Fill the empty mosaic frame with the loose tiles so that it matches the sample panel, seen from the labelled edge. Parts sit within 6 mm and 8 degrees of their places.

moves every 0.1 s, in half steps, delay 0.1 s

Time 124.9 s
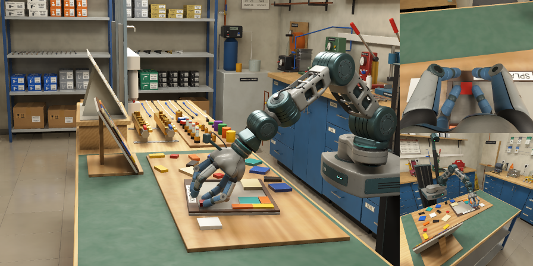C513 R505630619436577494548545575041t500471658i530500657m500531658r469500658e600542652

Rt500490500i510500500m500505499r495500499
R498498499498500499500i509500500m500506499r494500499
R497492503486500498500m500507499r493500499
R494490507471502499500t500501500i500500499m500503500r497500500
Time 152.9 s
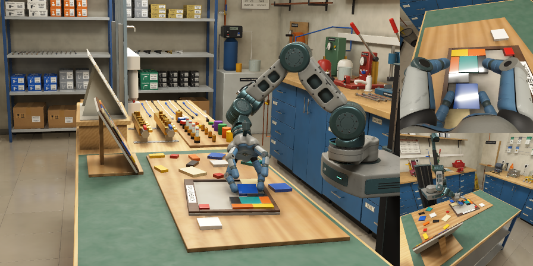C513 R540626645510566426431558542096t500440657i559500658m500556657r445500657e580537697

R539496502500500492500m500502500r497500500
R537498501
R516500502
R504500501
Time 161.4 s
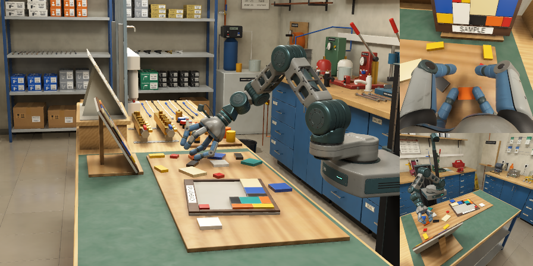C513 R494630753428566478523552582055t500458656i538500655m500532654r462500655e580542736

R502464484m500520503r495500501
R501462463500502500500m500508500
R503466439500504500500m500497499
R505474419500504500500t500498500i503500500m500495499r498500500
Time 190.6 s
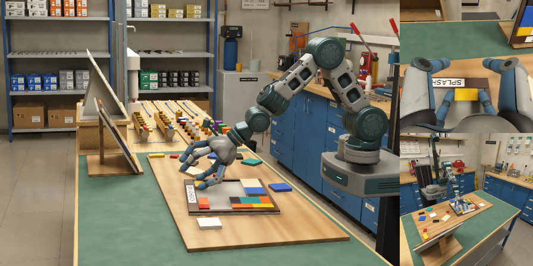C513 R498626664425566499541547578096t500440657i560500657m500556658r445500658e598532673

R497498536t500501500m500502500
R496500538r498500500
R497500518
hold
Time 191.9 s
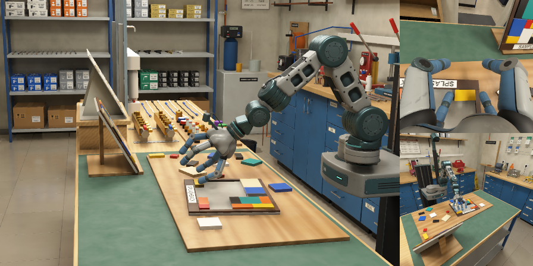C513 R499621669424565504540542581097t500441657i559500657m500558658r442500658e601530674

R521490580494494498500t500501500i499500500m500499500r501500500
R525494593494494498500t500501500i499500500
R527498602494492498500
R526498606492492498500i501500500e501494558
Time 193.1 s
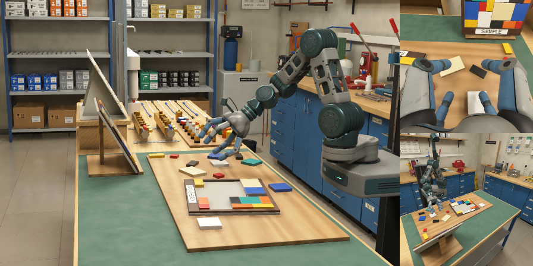C513 R515620729426566484529552580094t500443657i557500657m500556657r443500658e600527711

R509512529
R503510511
R499506504
hold
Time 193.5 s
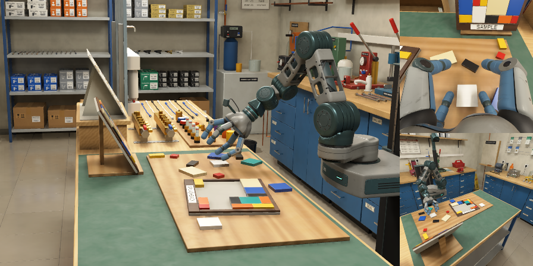C513 R517622736427566482528553580094t500443657i557500657m500556657r443500658e598529718

hold
hold
R500516500
R500530500
R499530502498500499500
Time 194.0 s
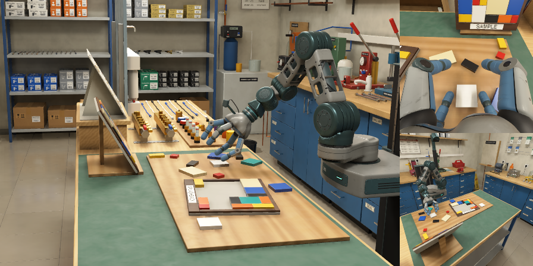C513 R517624736427566482528553580094t500443657i557500657m500556657r443500658e597529719

R500522500
R500516500
R501512498t500505500i495500500m500495500r505500500
R500510500r505500500
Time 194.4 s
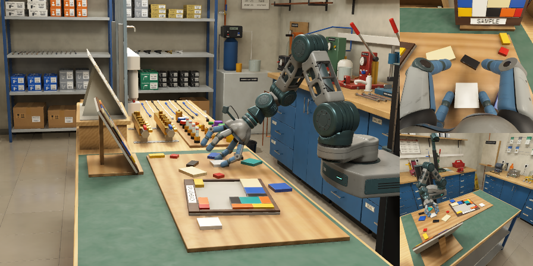C513 R517629736427566481528553580094t500443657i557500657m500556657r444500657e595532722

R500512500t500505500i495500500m500499500r505500500
Rt500505500i495500500m500502500r499500500
Rt500501500i499500500m500499500r501500500
Rt500505499i491500499m500490499r509500499
Rt500511497i481500496m500479496r520500496
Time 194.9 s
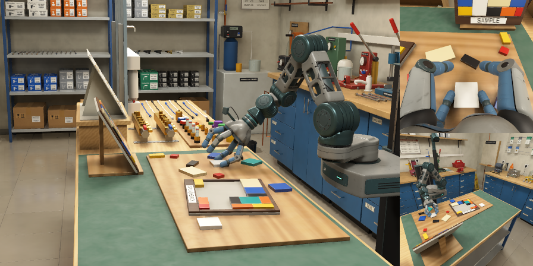C513 R517630736427566482528553580083t500450657i551500657m500553657r448500657e595532723

Rt500517496i472500493m500470493r530500493
Rt500511498i482500495m500475495r525500495
R498502499t500492503i512500503m500497501r503500501
R498496499i520500505m500497501r503500501
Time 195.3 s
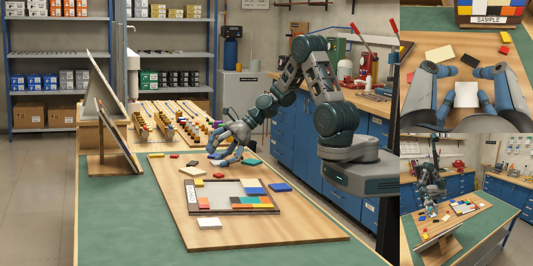C513 R517630736427566482528553580067t500464654i528500652m500550657r450500657e595532723

R498484499m500496501r504500501
R499474496m500494500r506500500
R503464482m500493499r507500499
R505462466m500492499r508500499
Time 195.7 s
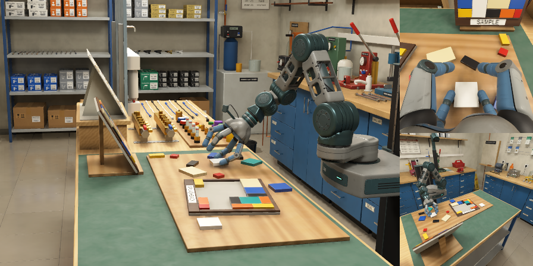C513 R517627736427566482528553580081t500452658i547500657m500552658r448500658e596531721

R506468446500502500500m500491499r509500499
R508476430500504500500t500498500i502500500m500493499r507500499
R509484416500506500500m500492498r508500498
R512492406500506500500
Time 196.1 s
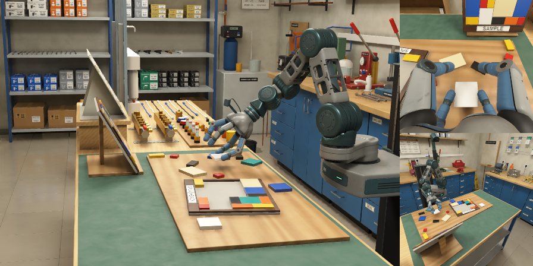C513 R518620725427566483529553579081t500452658i548500657m500552658r448500658e601526709

R511496404500506500500e545492431
R511498404m500491498r509500498e549498438
R513498402502504501500e548498442
R512498404502506501500m500490498e543496445
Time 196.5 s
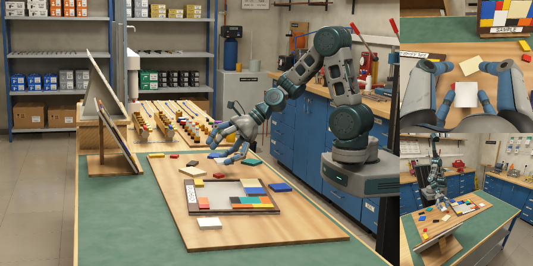C513 R520619704426566485532554578082t500450658i549500657m500552658r448500658e610524695

R511500404501506498500r510500498
R511500404501506498500t500498500i502500500m500492499r508500499
R512500404500506500500r509500499
R512498404500506500500
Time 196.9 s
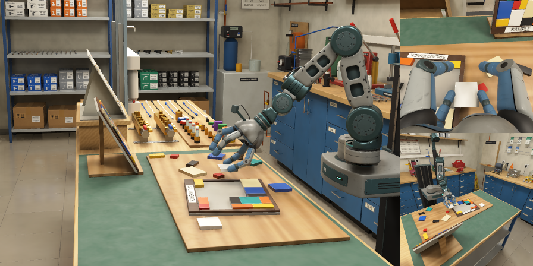C513 R522619684426566489536553577082t500450658i549500657m500551657r448500657e618523684

R512500404500506500500
R512504404500506500500
R510506414
R508508428500504500500
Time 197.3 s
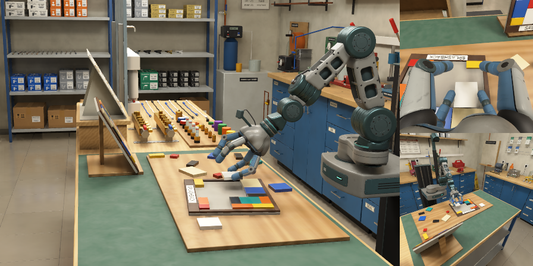C513 R525620663425566492539553575084t500449658i551500657m500552658r448500657e622524676

R506508446500504500500m500491498
R506508460
R504510476
R501510488m500491499
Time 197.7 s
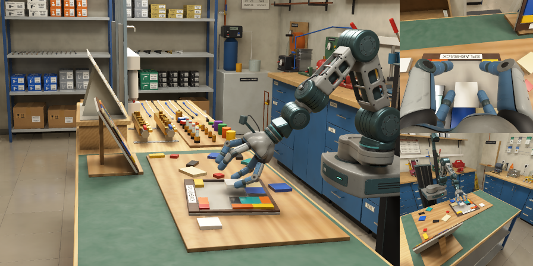C513 R526621650425566494541553574084t500449658i551500657m500551657r448500658e622526669

R499508496500502500500
R501504498
hold
R500500500
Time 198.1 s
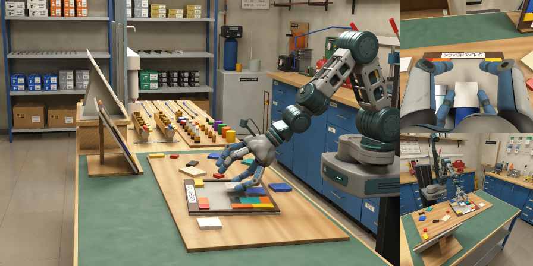C513 R526623649425566494541553574084t500449658i551500657m500551657r448500658e621527668

Rr510500498
hold
hold
R499504502
R498508501500498500500
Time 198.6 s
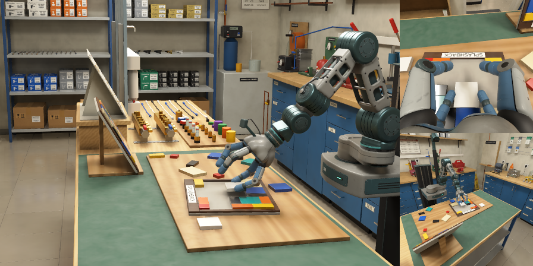C513 R526623649425566494541553574084t500449658i551500657m500552657r449500657e621527668

R498514501
R499518502r509500499
R502516501m500490499
R502510501t500494499i506500500m500496499r503500499
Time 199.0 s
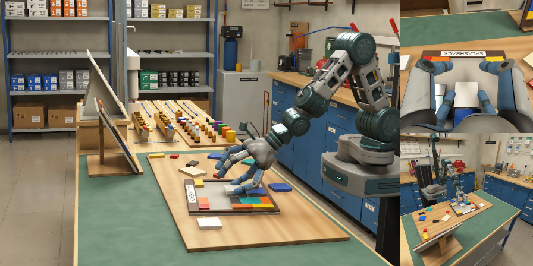C513 R526626649425566494541553574084t500449658i551500657m500552657r449500657e618528667

Rt500491500i510500500m500501500r498500500
R499496502498500499500i509500500m500503500r496500500
R497490503484500498500m500504500r496500500
R495488503472500497500t500501500i501500500m500502500r498500500
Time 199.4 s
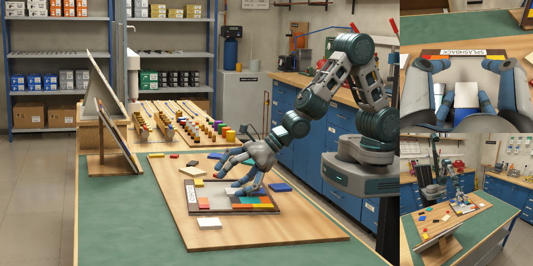C513 R526627649425566493541554574093t500441658i558500657m500553658r446500657e618528667

R497492481478500498500i499500500m500502500r497500500
R503496455m500502500r497500500
R505500456m500502500
R503500480m500502500
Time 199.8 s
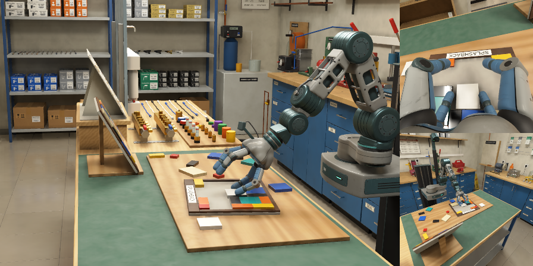C513 R526625645426565484542563566096t500442658i559500657m500557658r443500657e618527669

R499500496m500502500
hold
hold
R501500498
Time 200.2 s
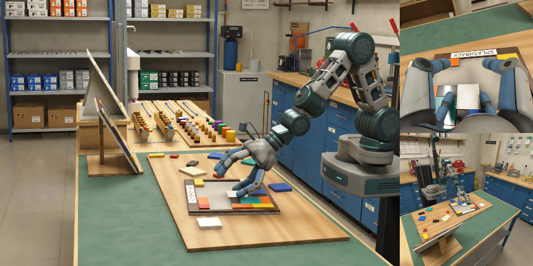C513 R526625642426565485542563566098t500442658i559500657m500559657r442500657e618527667

hold
hold
R500486508
R501472519
R510470525501498496500m500499500
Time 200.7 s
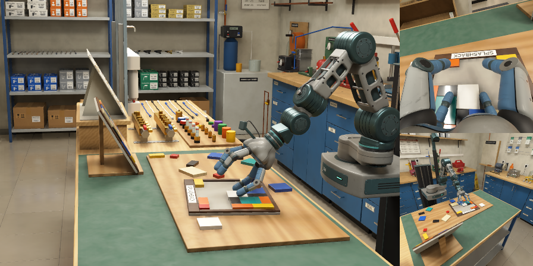C513 R526623643426565484541563566099t500442658i559500657m500559657r442500657e619527668

R525480525504494491500i499500500r501500500
R541488531508492486500t500504500i494500500m500494500r506500500
R556494539509490482500t500501500i499500500m500499500r501500500
R567500546512486478500t500504500i494500500m500494500r506500500
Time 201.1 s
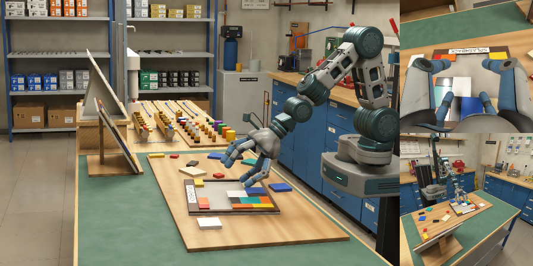C513 R533620649432571484543557570094t500443658i557500657m500557658r444500657e626523673

R572506550513486474500t500499500i501500500m500501500r498500500
R575510553515486475500
R574512550515486475500m500502500
R563514543514488479500
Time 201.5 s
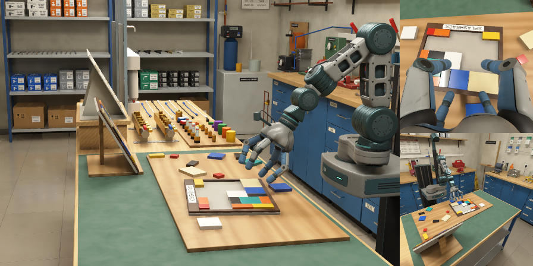C513 R550621659447583485543542580094t500443658i556500657m500556658r444500657e638521678

R549516535511492482500
R535514526507496487500
R521514516504498491500
R509510506
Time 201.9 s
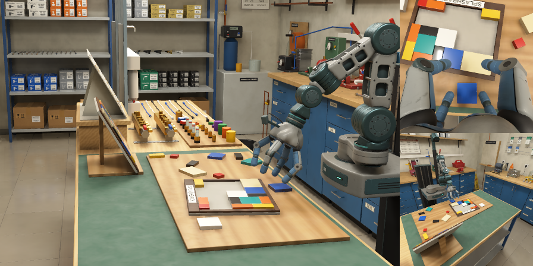C513 R560624666457589488543532585094t500443658i557500657m500557658r443500657e643521679

R501506502
R500502500
hold
hold
R500516500
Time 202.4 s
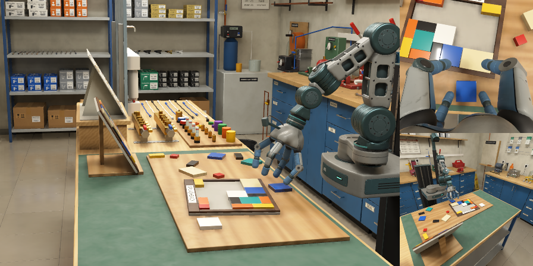C513 R560625666458590488543531585094t500443658i557500657m500557658r443500657e643520679

R502530499502500501500
R500530500
R500524500
R500518500
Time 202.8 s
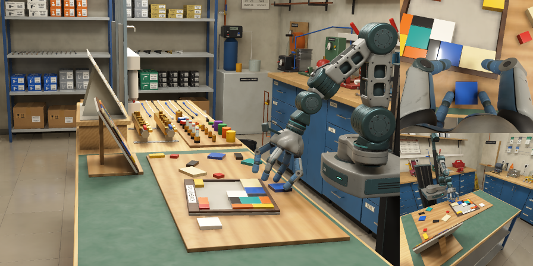C513 R560630666458590489543530585094t500443658i557500657m500557658r443500657e639521679

R500512500t500505500i495500500m500495500r505500500
R500512500
R500514500t500505500i495500500m500495500r505500501
Rt500505500i495500500m500495500r505500501
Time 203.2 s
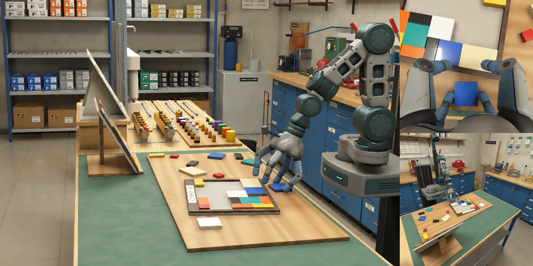C513 R561632666459590489543530585089t500446658i554500657m500554657r446500657e636521679

Rt500502499i497500499m500497500r503500500
Rt500508499i488500498m500488499r512500499
Rt500514496i478500494m500476495r524500495
Rt500517496i473500493m500470493r530500493
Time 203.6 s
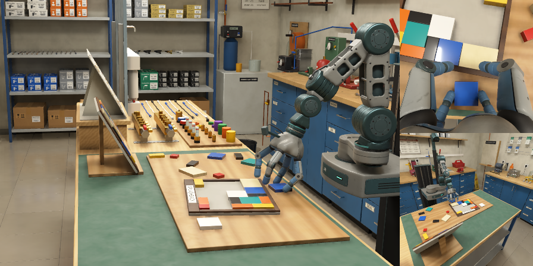C513 R561632666459591489543530585082t500451657i548500657m500552657r448500657e636521679

Rt500496501i506500502m500497501r503500501
R496506499m500497501r503500501
R496504499m500496501r504500501
R498500499r505500501
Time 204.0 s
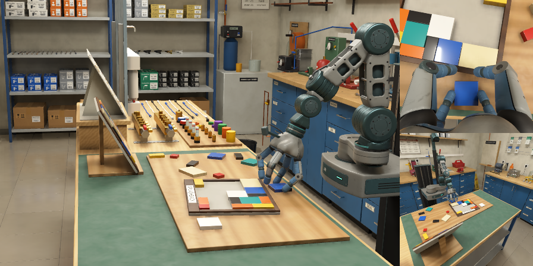C513 R561632666459591489543530585076t500456657i539500656m500551657r449500657e636521679

R498496499m500494500r506500501
R498492499m500493500r507500500
R500488500m500492500r508500500
R500482500m500491499
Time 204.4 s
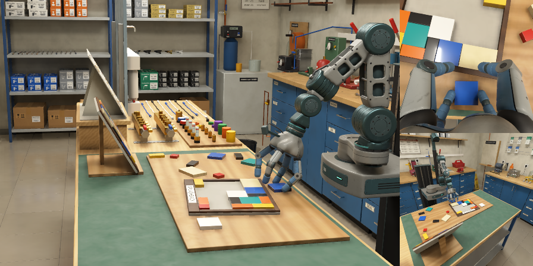C513 R560632666459590489543530585080t500452657i547500658m500552658r448500658e637521679

R499478498m500490499r509500499
R487472488r510500498
R474468479500502500500m500489498
R459472467500506500500m500489498r511500498e486506490
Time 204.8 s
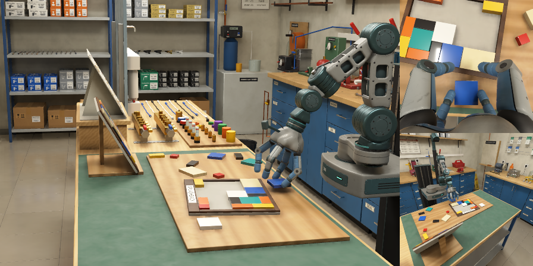C513 R559627665458590489543530585080t500452657i547500658m500551658r449500659e641520679

R448480455500506500500t500498500i502500500m500490498r509500498
R442488446500506500500r510500498
R429492440500508500500r510500497
R427496438499508502500m500490497
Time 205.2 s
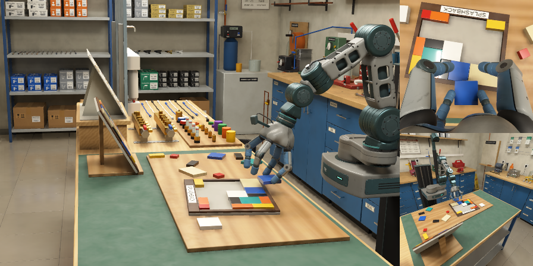C513 R549622656458590491546530583081t500451657i548500658m500551658r449500658e634522676

R431498439499508502500r511500497
R431500439499508502500m500489497
R427500438499506502500
R429500438498506501500r511500498
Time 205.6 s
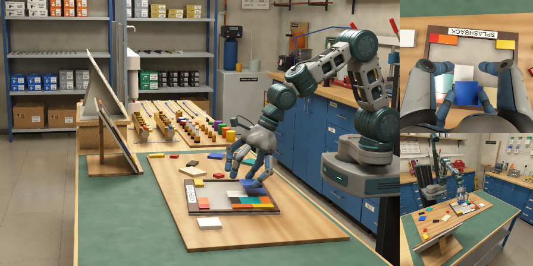C513 R533622643457590494552530580081t500451657i549500658m500551657r449500657e619526669

R431502441498508501500t500498500i502500500m500490498r510500498
R437506447499506502500
R448508453500504500500
R462508465499504502500
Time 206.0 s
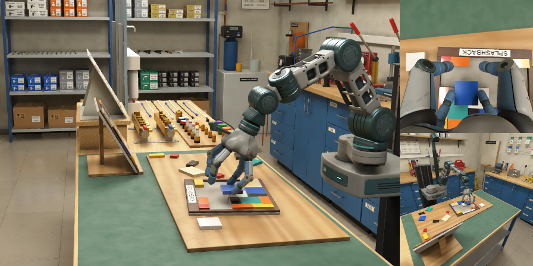C513 R518623630457590496556530577083t500449657i550500658m500551657r449500657e605533661

R471506476
R483506485m500490499
R490508491498500499500
R495508497r510500499
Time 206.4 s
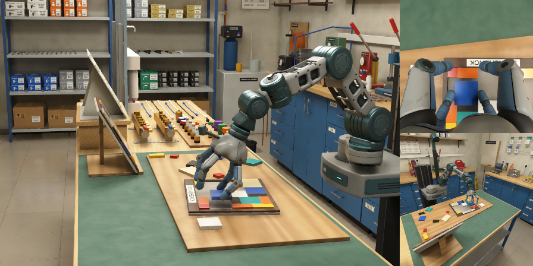C513 R512624624457590497557530576083t500449657i551500657m500551657r449500657e599538657

R500506500500500500500
hold
hold
hold
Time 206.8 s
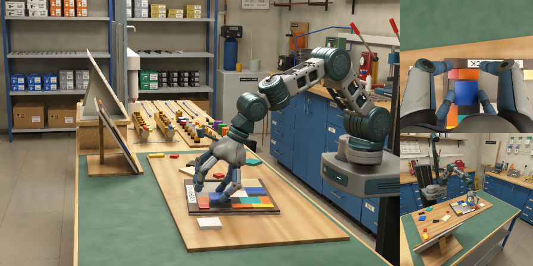C513 R511626624457590497557530576083t500449657i551500657m500551657r449500657e598538656

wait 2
R500502500500502500500
R498506499e502510494
R498512499
R500516500
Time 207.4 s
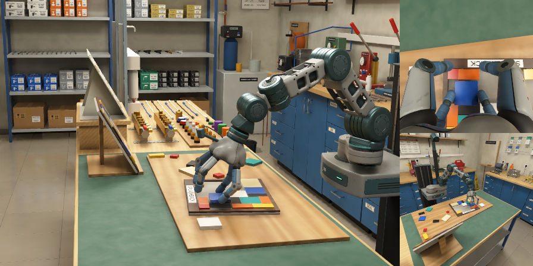C513 R511626624457590497558531575083t500449657i551500657m500551657r449500657e598539656

R499516502
R498512501t500494500i507500500m500497499r504500499
R498504499t500491500i510500500m500502499r499500499
R498498499498500499500m500503500r497500500
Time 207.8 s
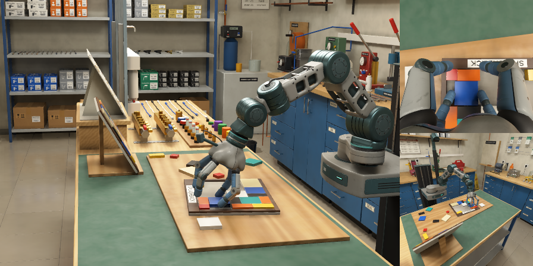C513 R511630624457590497558531575084t500448657i552500658m500551657r449500657e597541655

R497492503484500498500m500504500r496500500
R495490503472500497500t500501500i501500500m500502500
R496490484478500498500t500501500i499500500m500503500r496500500
R502496461490500499500m500503500r497500500
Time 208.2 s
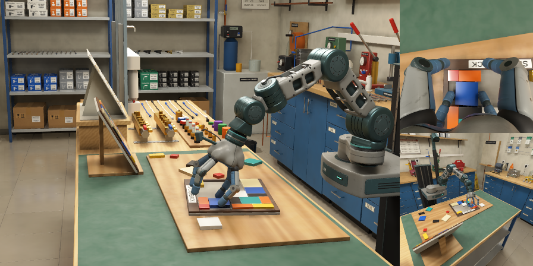C513 R510628624457590488558538572096t500440657i560500658m500555657r445500657e597539659

R504500462r497500500
R501500482m500502500
R499500496
hold
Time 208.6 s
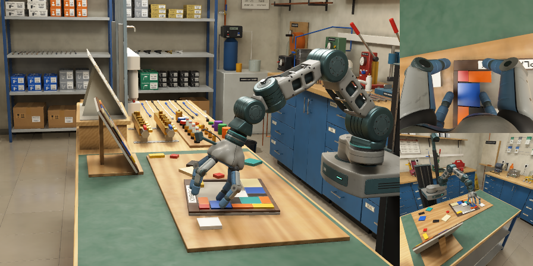C513 R510628618458589484559540570098t500441657i559500658m500559657r442500657e596540658

Rm500500501
Rm500499501
hold
hold
R500486508m500498500
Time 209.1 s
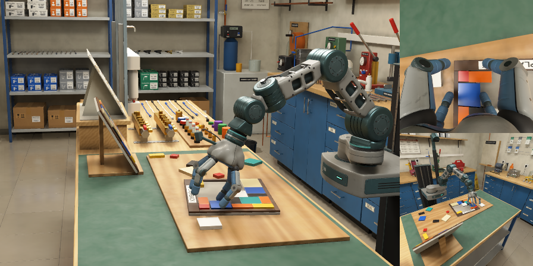C513 R510628618458589484558540570099t500441657i559500658m500560658r442500657e596540657

R499472518
R502472532
R504480542500500500500t500501500i499500500r501500500
R508488558502500501500t500504500i494500500m500494500r507500500
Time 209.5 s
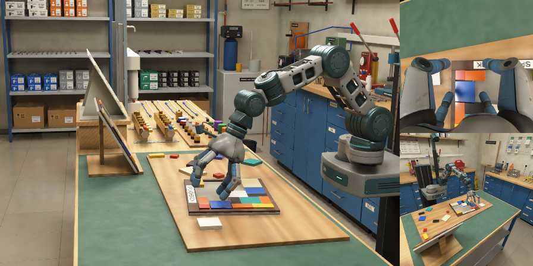C513 R511623622458589484558541570098t500441657i559500658m500558658r442500657e598537660

R514492574t500501500i499500500m500499500r501500500
R516494589502500499500t500504500i494500500m500494500r506500500
R514496599504500499500t500499500i501500500m500502500r498500500
R513500602504500499500
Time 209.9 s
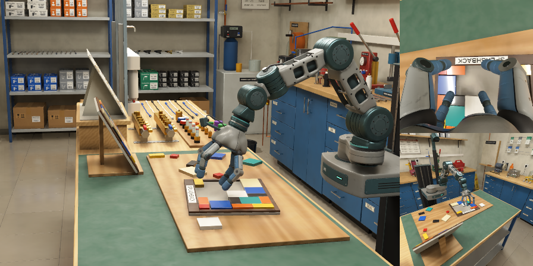C513 R513621639457589485558540571091t500444657i555500658m500555658r446500657e602532667

R515500601
R517500602502500499500
R515500601504500499500
R515500601504500499500e512494532
